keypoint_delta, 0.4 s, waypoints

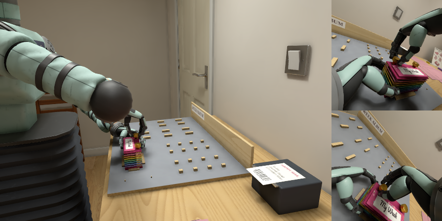R -124 298 775, 0 100 0, 98 0 17, 16, tips 12 24 104, 21 52 106, 5 53 105. L -144 347 781, 17 34 -92, -98 -1 -18, 58, tips 13 -4 104, 18 -74 105, 3 -74 105. Base. Camera 392, -1 27 96, 100 4 0

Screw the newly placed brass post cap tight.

R500500499502500466498500535t500492500i499511499m500509500 L500500500504500500495500499t500499500i500500500m500500500 B500500500
